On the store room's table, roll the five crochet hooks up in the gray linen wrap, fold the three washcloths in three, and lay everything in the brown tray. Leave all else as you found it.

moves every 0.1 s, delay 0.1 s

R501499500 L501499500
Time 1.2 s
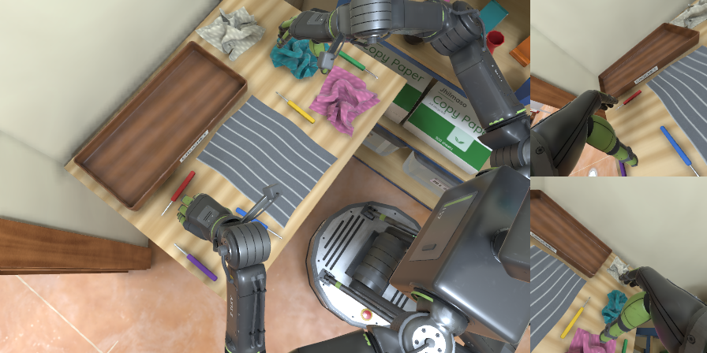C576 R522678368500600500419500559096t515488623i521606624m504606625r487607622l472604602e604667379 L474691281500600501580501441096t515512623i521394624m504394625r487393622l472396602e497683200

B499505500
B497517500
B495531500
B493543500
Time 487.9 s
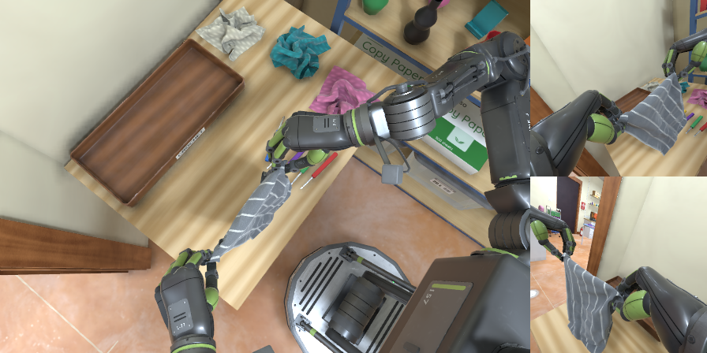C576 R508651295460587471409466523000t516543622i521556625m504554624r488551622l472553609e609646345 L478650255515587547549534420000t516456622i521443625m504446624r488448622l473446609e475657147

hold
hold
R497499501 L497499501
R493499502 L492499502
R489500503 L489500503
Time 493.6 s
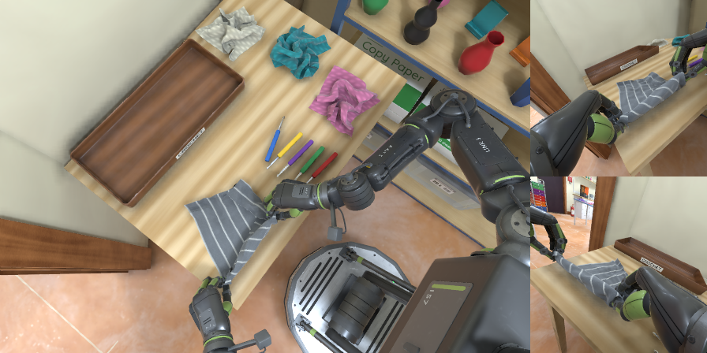C576 R508720283468591472409479535000t516543622i521556625m504554624r488551622l472553609e606685337 L478718243517590539560521423000t516456622i521443625m504446624r488448622l473446609e490673129

R508504495499501500500e503501500 L508504495
R506502497e501500500 L505502497
R502500499500500500500 L503500499
hold
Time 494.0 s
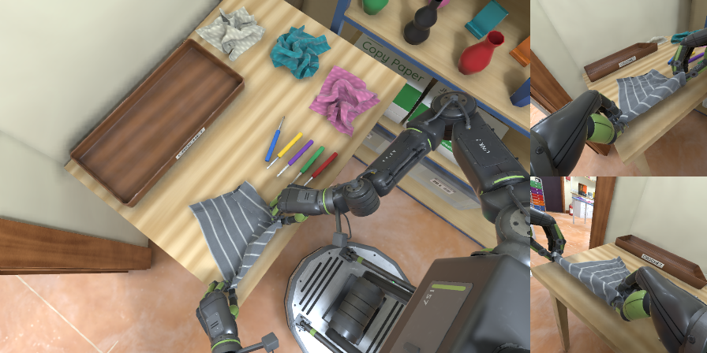C576 R511721281468590472409479536000t516543622i521556625m504554624r488551622l472553609e607687336 L481721241517591538561521424000t516456622i521443625m504446624r488448622l473446609e491673127

R501499500
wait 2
Lt500496499i500505498m500501500r500499500l500499500
Lt500504501i500500499m500496501r500494500l500494500
Lt499510502i500497500m500494501r500491500l500493500
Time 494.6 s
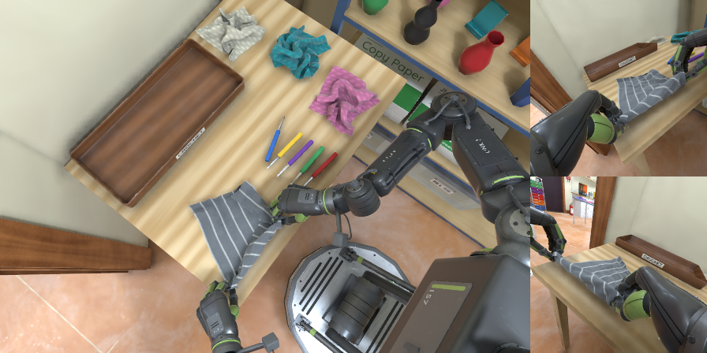C576 R511722281468591472409479536000t516543622i521556625m504554624r488551622l472553609e607686336 L481721241517591538561521424000t516456622i521443625m504446624r488448622l473446609e491673127

Lt499511502i500496500m500494501
Li500496501l500495500
Lt500506500i500495500m500496500r500496500l500494500
hold
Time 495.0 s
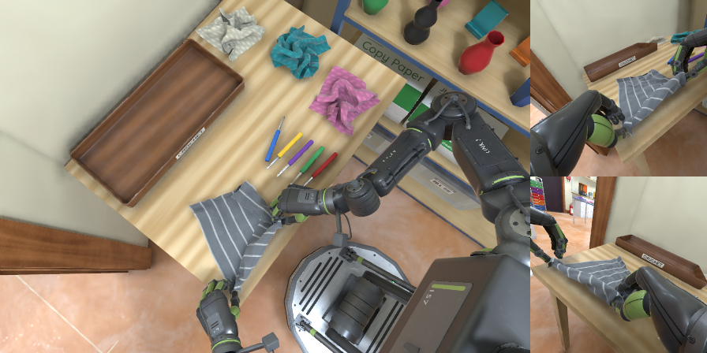C576 R511722281468591472409479536000t516543622i521556625m504554624r488551622l472553609e607686336 L481721241517591538561521424013t514467624i521440625m504440625r488439622l473438609e491673127

Li500498500
hold
Lt500503500i500497500m500497500r500496500l500497500
Li500497500
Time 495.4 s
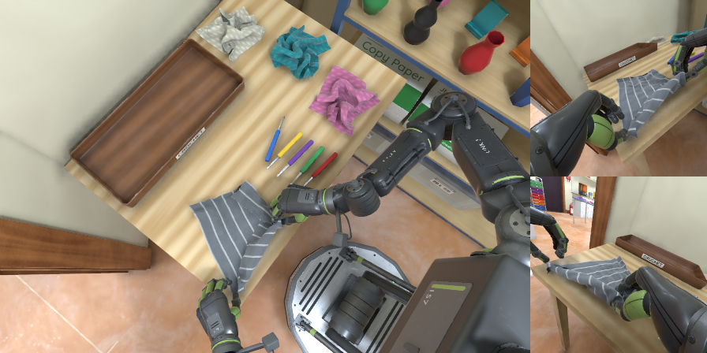C576 R511722281468591472409479536000t516543622i521556625m504554624r488551622l472553609e607686336 L481721241517591538561521424019t515470624i521436625m504436625r487436622l472434609e491673127

Lr500497500
hold
R500498500 Lm500499500l500499500
R498494501 L500497499
R496489502501500501500 L499495497501500499500t500501500i500499500m500499500r500499500l500499500
